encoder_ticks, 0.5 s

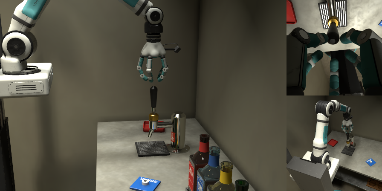R joints 4 23 103 0 54 152, 586 -36 328, 0 0 -100, -91 -41 0, 45, tips 0 -31 146, 29 -9 146, 18 25 146, -18 24 146, -29 -10 146. Torso joints 786. Camera 264 -1392 623, 19 95 -26, 98 -20 0
2094,2309,3214,2049,2667,3776,45,0,-31,146,29,-9,146,18,25,146,-18,24,146,-29,-10,146,786

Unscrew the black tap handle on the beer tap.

2090,2313,3209,2047,2670,3967,46,0,-31,146,30,-10,146,19,25,146,-18,25,146,-30,-10,146,786
